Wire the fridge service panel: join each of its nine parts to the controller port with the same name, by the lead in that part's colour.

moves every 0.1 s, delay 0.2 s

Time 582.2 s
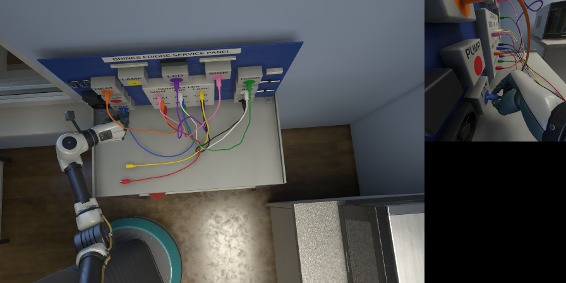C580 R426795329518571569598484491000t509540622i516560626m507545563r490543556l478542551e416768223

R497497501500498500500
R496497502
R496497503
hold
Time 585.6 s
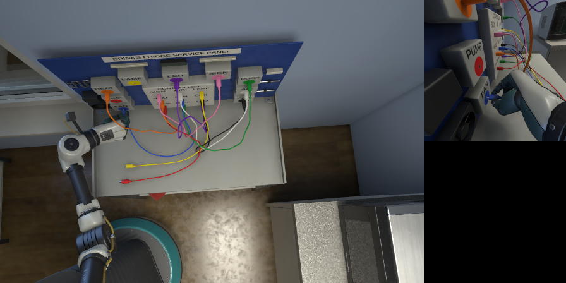C580 R426795329515571569599484495000t509540622i516559626m507545563r490543556l478542551e417769222

R497499501501500500500t509521492i505471487m499501499
R497500499501501500500t508514495i504477491
R497500498501504500500t507511497i503481493
R498500498501507500500t506509498i503485495
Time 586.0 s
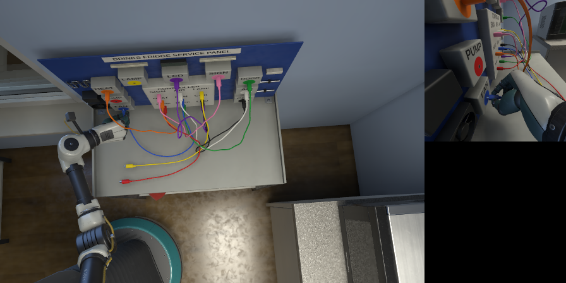C580 R426795329515571569599484494000t509539622i516559626m506545563r490544556l478542551e417769222

R498500498501508500500t505507498i502487496
R498499498501506500500t504507498i501489496
Rt504506498i501491497m500499501
Rt503505499i501492498r500499501
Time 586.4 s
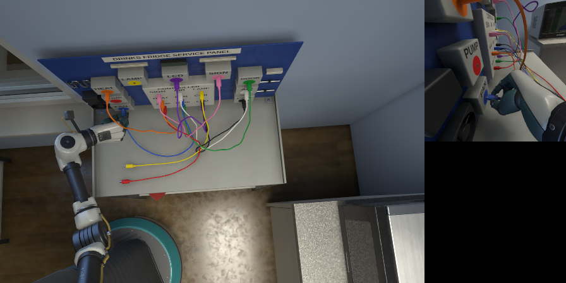C580 R426795329521570568598484487000t511537623i516559626m506546562r490544556l478542551e415767224

Ri501493498m500499502l501500501
Rt503505499m500500502r500499502l501499502
Rt503505499m500500502
Ri501494498m500500502r500499502
Rl500500501
R500498499t503512497i502490497m500499502l500500501
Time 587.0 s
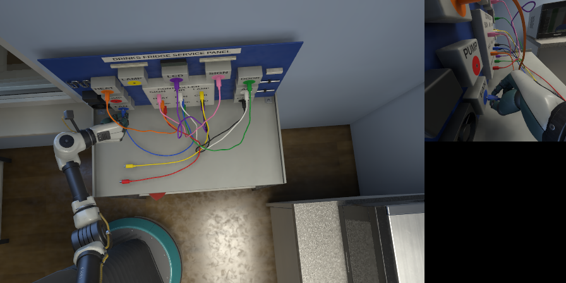C580 R426796329522570568597484484001t512535624i516558626m506544565r490542558l479541553e414767224

R501497499t504519493i503482493m500500501
R501496499t504524490i504477490m500500499r499501499l500500499
R501496500m500501497r499501498l500501498
R500497500i504477490
R499497501t506521491m500501498r500501498
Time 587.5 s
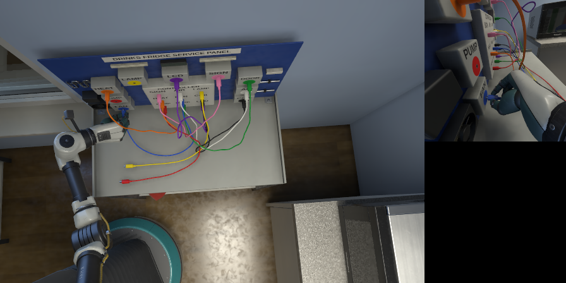C580 R426795329522570568597484484000t511537623i516558626m506544567r490542559l478541554e414767224

Rt507521492l500500499
R498497501
R498498501
hold
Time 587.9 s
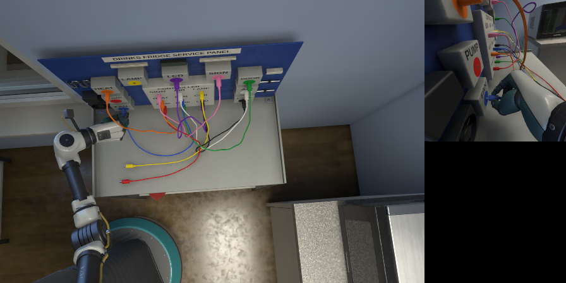C580 R426795329523570568597484484000t509538623i516558626m506545564r490543557l478542552e414766225

R499498501501500501500
hold
hold
R498497502t508526489i505473488m500500499
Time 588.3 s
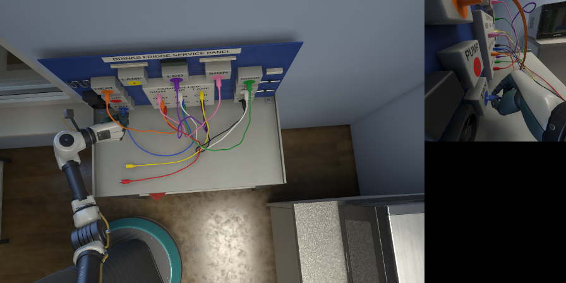C580 R426795329522570568597484484000t509538623i516558626m506545564r490543556l478541551e414766225

Rt510533483i507466482
R497496503t510533483i507465481
R497496504500501500500t510533483i507464480
R496497504i507463480r500500499
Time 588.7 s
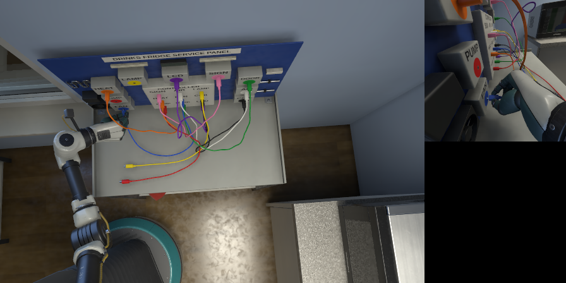C580 R426795329522570568597485484000t509539622i516558626m506546563r490543556l478541551e414766225

R495499504501501500500t512531484
R495501504501501500500
R495501504501501500500
R496500504
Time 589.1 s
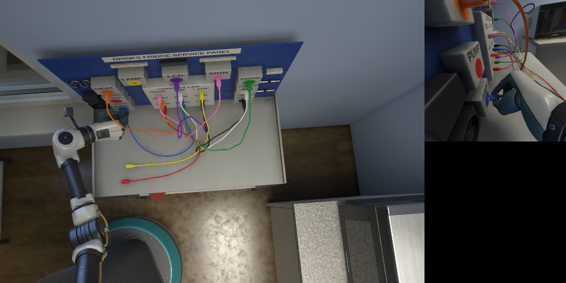C580 R426794330524570568597484482000t507541622i516559626m506545563r490543556l478541551e413765227

R497499504
hold
R496499504t514529485
hold
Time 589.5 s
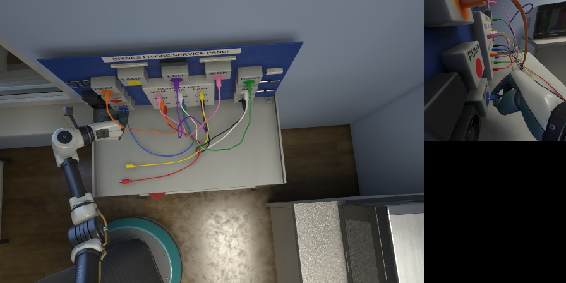C580 R426795330525569567597484480000t507541621i516559627m506545563r490543556l478541551e413764228

hold
R497500500500498501500t514525488i506466483
R498500497500496501500t514521491i505470486
R499500494500494500500t514519492i505472488
R500499493499494500500t512518493i504474490
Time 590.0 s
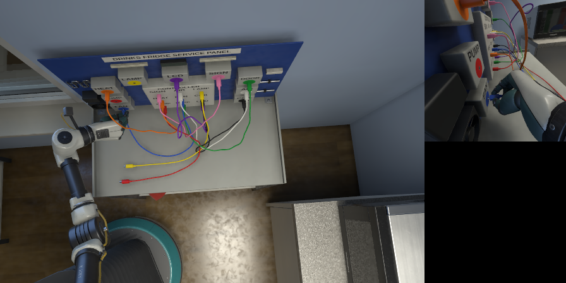C580 R426795330524570568597485481000t508541622i516559627m506545563r490543556l478541551e413764227

R500499490499495500500t510519493i504476491
R501499488500497500500t508519493i504479492
R500504489500498502500t506519493i504480492
R499510493500499504500t504519493
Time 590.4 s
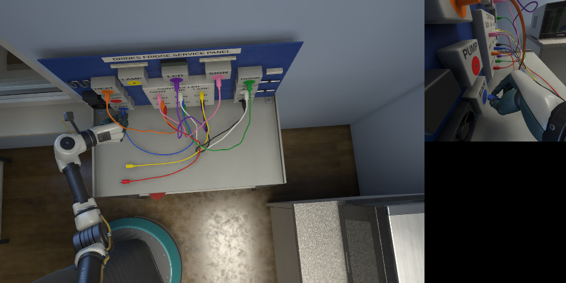C580 R426795327519570568598484488000t514537624i516558627m506545563r490543556l478541551e415768222

R498520497500498506500t503518493
R498528498500498507500
R499532499499498508500
R499530500499498507500t506517494
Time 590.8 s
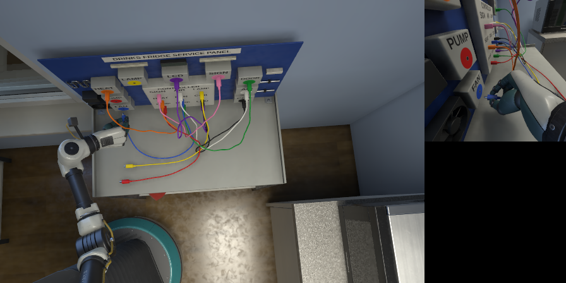C580 R425801325513571569599491491000t513537623i520557627m506545563r490543556l478541551e416770219

R499522500500499505500t507517494i499482493
R499513499500499503500
R499505499
hold
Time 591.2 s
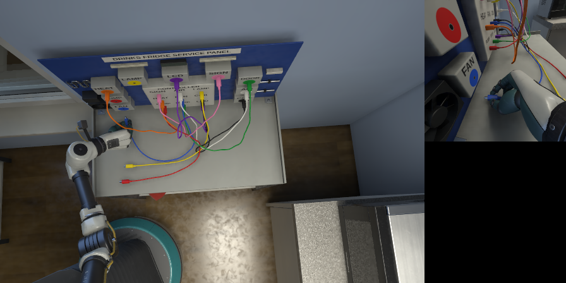C580 R425812325507573568600498492000t512537623i520557627m506545563r490543556l478541551e418771218

R500499499
hold
hold
hold
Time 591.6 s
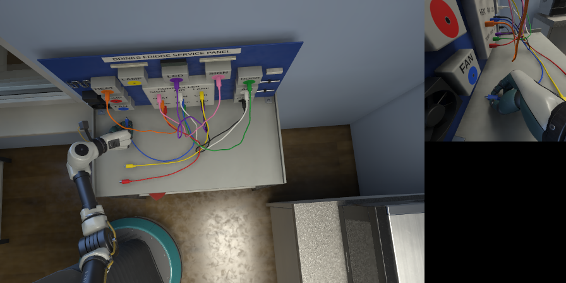C580 R425814325505573568600500493000t513537624i517558627m506545563r490543556l478541551e418771218

Rt503509497i500491497
Rt499500500i500499500
Rt500498500i500502500
Rt500496500i500504500
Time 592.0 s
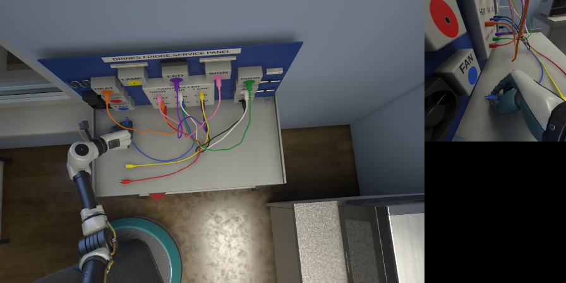C580 R425814325505573568600500493001t513536624i517559627m506545563r490543556l478541551e418771218

Rt501492500i499508499m500500502r500499502l500500501
R499499499t501491500i498507498m500498507r500497503l501497503
Rt502492501i499503499m500499505r500498506l501498505
Rm500499507r500499504l501499503
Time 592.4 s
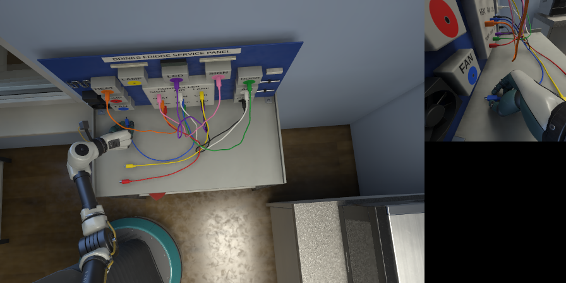C580 R425814325505573568600500493009t514531624i516564626m506545564r490542557l478541551e418771218

Ri500498500m500500505l501500502
R500497499t500501500m500500505r500500502l500500502
R500497498
R500496497t500503500r500500502l500500502
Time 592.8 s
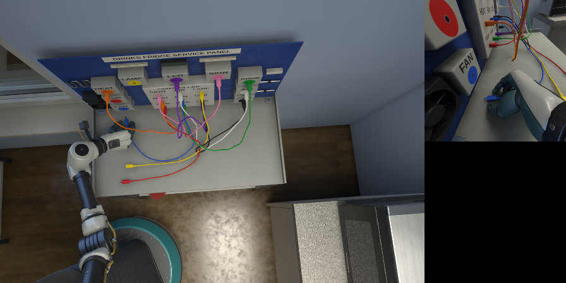C580 R425814325505573568600500493015t515525625i516566626m506544572r490541561l479539555e418771218

R500496496t500503500m500500501r500500502l501500502
Rr500500502
Ri499499500r500500502l501500502
Rl500500501
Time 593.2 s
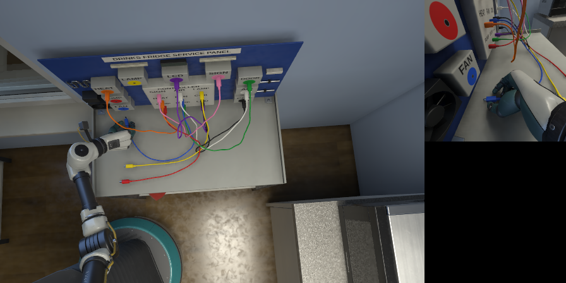C580 R425813325505573568600500493012t515528624i516565626m506544574r490541564l479539558e418771218

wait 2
R500498500500495500500
R500499500500489500500
R501499499500486500500
R501499499500485500500
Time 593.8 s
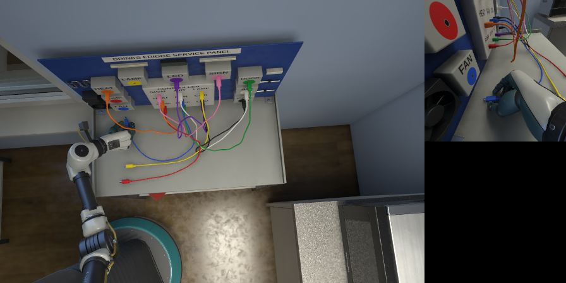C580 R425813325504573568600500495011t515529625i515564626m506544574r490541565l478539559e419771217

R501499500500486501500
R501500500500487501500
R501501499501492500500
R500502499
